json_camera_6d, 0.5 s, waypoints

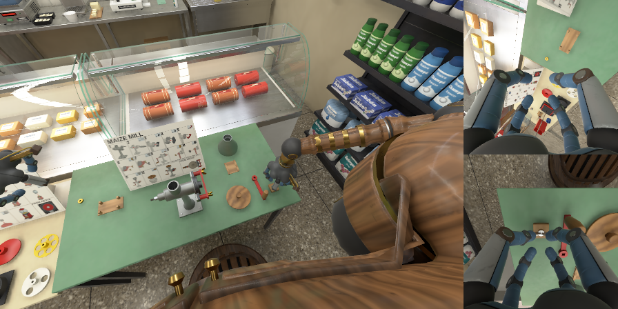R 228 136 898, 0 56 83, -90 -36 24, 36, tips 0 -28 179, 27 0 179, 0 28 179, -28 0 179. L -666 82 568, -32 29 90, 94 22 26, 56, tips 0 38 179, 38 0 179, 0 -38 179, -38 0 179. Base. Camera 901, 0 -57 -82
{"right": {"position": [0.228, 0.136, 0.898], "rotation": [-0.433, 0.744, -0.509, -0.902, -0.358, 0.243], "gripper": 0.036, "thumb": [0.000, -0.028, 0.179], "index": [0.027, 0.000, 0.179], "middle": [0.000, 0.028, 0.179], "ring": [-0.028, 0.000, 0.179]}, "left": {"position": [-0.666, 0.082, 0.568], "rotation": [0.125, -0.932, 0.341, 0.939, 0.222, 0.264], "gripper": 0.056, "thumb": [0.000, 0.038, 0.179], "index": [0.038, 0.000, 0.179], "middle": [0.000, -0.038, 0.179], "ring": [-0.038, 0.000, 0.179]}, "base": [0.000, 0.000, 0.000]}

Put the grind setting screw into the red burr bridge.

{"right": {"position": [0.231, 0.159, 0.930], "rotation": [-0.430, 0.744, -0.512, -0.903, -0.354, 0.244], "gripper": 0.035, "thumb": [0.000, -0.026, 0.179], "index": [0.026, 0.000, 0.179], "middle": [0.000, 0.027, 0.179], "ring": [-0.026, 0.000, 0.179]}, "left": {"position": [-0.666, 0.083, 0.568], "rotation": [0.125, -0.932, 0.341, 0.939, 0.222, 0.264], "gripper": 0.056, "thumb": [0.000, 0.038, 0.179], "index": [0.038, 0.000, 0.179], "middle": [0.000, -0.038, 0.179], "ring": [-0.038, 0.000, 0.179]}, "base": [0.000, 0.000, 0.000]}
